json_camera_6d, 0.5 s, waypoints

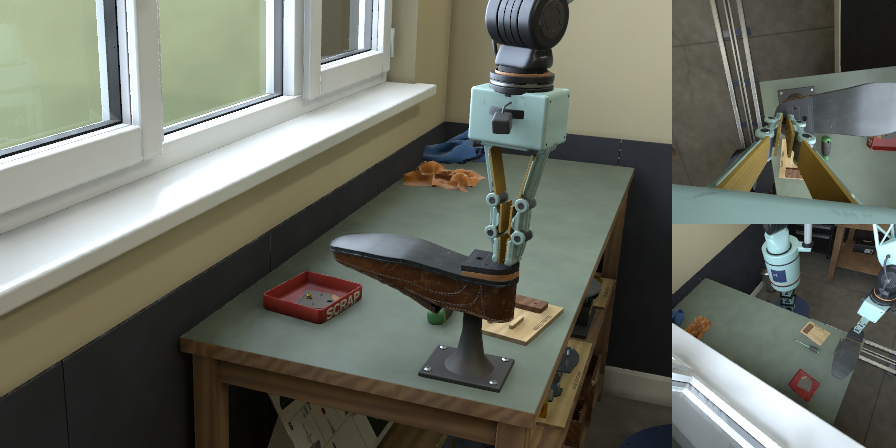R 257 35 1326, -2 95 31, -80 -20 57, 7. Base. Camera 1429, 2 -95 -31
{"arm": {"position": [0.257, 0.035, 1.326], "rotation": [-0.602, 0.235, -0.763, -0.798, -0.200, 0.568], "gripper": 0.007}, "base": [0.000, 0.000, 0.000]}

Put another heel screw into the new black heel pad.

{"arm": {"position": [0.256, 0.030, 1.326], "rotation": [-0.588, 0.236, -0.774, -0.809, -0.196, 0.554], "gripper": 0.024}, "base": [0.000, 0.000, 0.000]}
